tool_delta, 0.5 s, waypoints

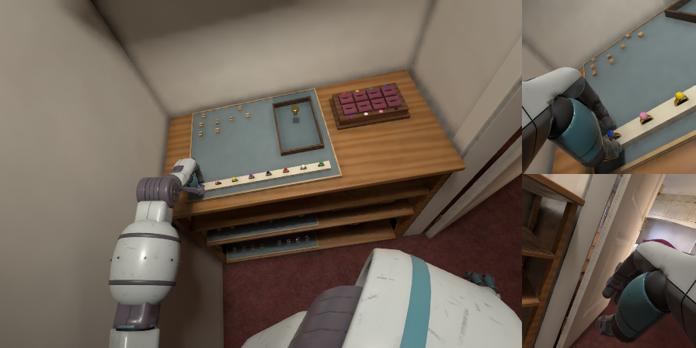R 462 980 150, 18 82 54, 57 -53 62, 30, tips 21 33 154, 30 83 155, 6 83 154. L -352 753 465, 0 99 12, 10 12 -99, 10, tips 21 -36 153, 23 -80 155, 9 -54 93. Base. Camera 1604, -15 83 53, 98 18 0

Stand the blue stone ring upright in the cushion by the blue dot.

R500500500t500500500i500500500m500500500 L500500500500500500490t500489500i501508500m500500500 B500500500
